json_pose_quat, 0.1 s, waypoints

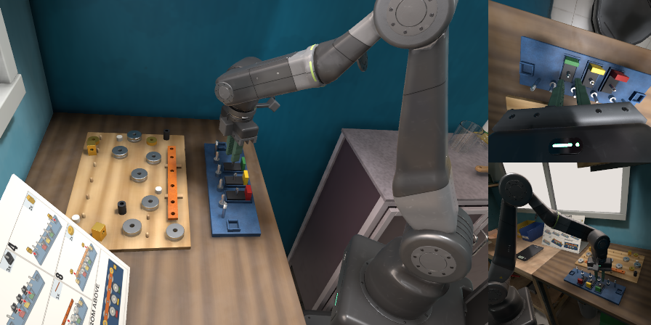R 535 -136 928, 0 0 -100, -77 63 0, 20. Base. Camera 335 555 1509, 18 -75 -64, -92 -36 17
{"arm": {"position": [0.535, -0.136, 0.928], "rotation": [0.001, -0.429, 0.903, 0.001], "gripper": 0.020}, "base": [0.000, 0.000, 0.000]}

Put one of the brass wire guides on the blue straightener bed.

{"arm": {"position": [0.570, -0.061, 0.953], "rotation": [0.021, -0.507, 0.862, 0.011], "gripper": 0.031}, "base": [0.001, -0.001, 0.000]}
